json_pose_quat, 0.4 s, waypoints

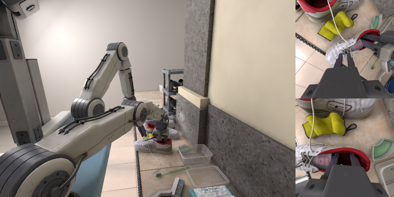R 638 386 35, 10 30 -95, 90 -43 -4, 35. L 524 423 100, 32 -11 -94, 67 -67 30, 14. Camera 461 -420 579, 11 96 -27, 99 -12 -3
{"right": {"position": [0.638, 0.386, 0.035], "rotation": [0.099, -0.837, -0.524, -0.124], "gripper": 0.035}, "left": {"position": [0.524, 0.423, 0.100], "rotation": [0.114, 0.906, 0.388, 0.125], "gripper": 0.014}}

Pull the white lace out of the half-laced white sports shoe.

{"right": {"position": [0.638, 0.385, 0.029], "rotation": [0.104, -0.837, -0.523, -0.124], "gripper": 0.041}, "left": {"position": [0.530, 0.422, 0.073], "rotation": [0.111, 0.894, 0.414, 0.129], "gripper": 0.009}}
